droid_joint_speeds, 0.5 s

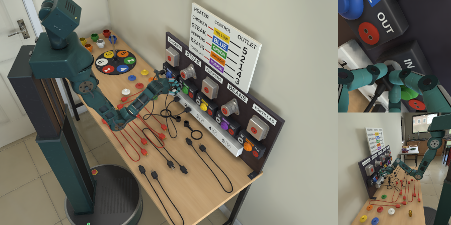R joints -23 13 117 40 -91 46, 520 283 197, 77 48 -42, 63 -63 45, 12, tips 0 -21 152, 0 0 149, -19 11 152. Torso joints 675. Base. Camera 362 -954 1308, 6 68 -73, 100 -8 1

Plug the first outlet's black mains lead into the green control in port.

[0.00, -0.01, 0.02, 0.00, -0.02, 0.01, 0.80, 0.000, -0.023, 0.003, 0.025, 0.014, 0.003, -0.022, 0.016, 0.004, 0.000, 0.000, 0.000, 0.000]
